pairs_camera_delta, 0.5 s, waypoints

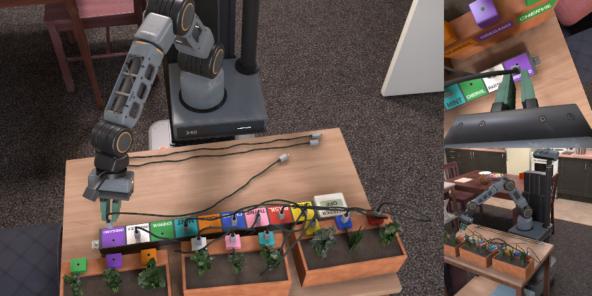R -263 155 1175, -9 94 34, -99 -10 2, 12. Base. Camera 1886, 0 -61 -79

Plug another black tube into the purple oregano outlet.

position x=+0 y=+9 z=+5 rotation rx=-0.3 ry=+0.0 rz=+0.0 grip=-12 | base forward=+0 left=+0 turn_left=+0.0
